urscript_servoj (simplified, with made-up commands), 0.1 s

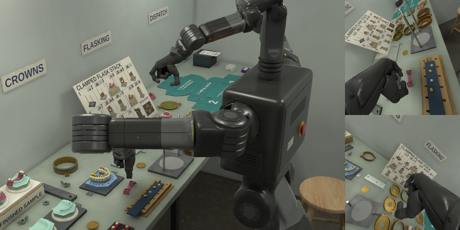R joints 127 53 -118 121 -105 66 -110, 454 -209 301, 0 0 -100, 100 0 0, 28, tips 16 17 107, 16 77 108, 6 43 74, -10 40 66, -21 39 60. L joints 96 39 -125 111 62 -24 31, 420 80 80, 1 -1 -100, -54 84 -1, 5, tips 18 -32 106, 18 -62 108, 6 -43 74, -10 -40 66, -21 -39 59. Torso joints 382. Base. Camera -383 1159 944, 46 -78 -43, -86 -51 0
right: servoj([2.2240, 0.9299, -2.0676, 2.1032, -1.8316, 1.1508, -1.9127])
right: rq_move(181)
right: set_thumb([0.016, 0.017, 0.107])
right: set_index([0.016, 0.077, 0.108])
right: set_middle([0.006, 0.043, 0.074])
right: set_ring([-0.010, 0.040, 0.066])
right: set_little([-0.021, 0.039, 0.060])
left: servoj([1.6819, 0.6861, -2.1815, 1.9310, 1.0755, -0.4180, 0.5420])
left: rq_move(242)
left: set_thumb([0.018, -0.032, 0.106])
left: set_index([0.018, -0.062, 0.108])
left: set_middle([0.006, -0.043, 0.074])
left: set_ring([-0.010, -0.040, 0.066])
left: set_little([-0.021, -0.039, 0.059])
set_torso([0.382])
set_base([0.000, 0.000, 0.0000])

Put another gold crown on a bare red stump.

right: servoj([2.2194, 0.9301, -2.0706, 2.1068, -1.8404, 1.1475, -1.9063])
right: set_middle([0.006, 0.044, 0.074])
right: set_ring([-0.010, 0.041, 0.065])
left: servoj([1.7764, 0.6292, -2.3202, 1.8835, 1.5574, -0.2721, -0.0258])
left: rq_move(243)
set_torso([0.385])
set_base([0.000, 0.000, 0.0001])
